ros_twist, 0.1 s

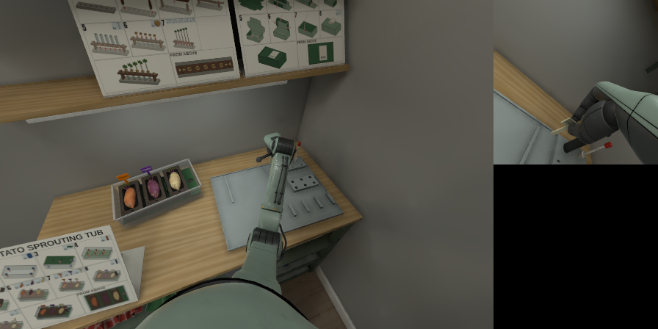R 756 -336 161, 24 -24 -94, 97 -5 26, 0, tips 20 47 148, 22 64 150, 8 54 76, -14 51 67. Base. Camera 108 -22 798, 68 -19 -71, -27 -96 0

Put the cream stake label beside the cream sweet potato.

twist: {linear: {x: 0.050, y: 0.231, z: 0.035}, angular: {x: -0.01, y: 0.01, z: 0.07}}
gripper: {position: 0.000}
thumb: {thumb_x: 0.000, thumb_y: 0.000, thumb_z: 0.000}
index: {index_x: 0.000, index_y: 0.000, index_z: 0.000}
middle: {middle_x: 0.000, middle_y: 0.000, middle_z: 0.000}
ring: {ring_x: 0.000, ring_y: 0.000, ring_z: 0.000}
cmd_vel: {linear: {x: 0.000, y: 0.000}, angular: {z: 0.00}}
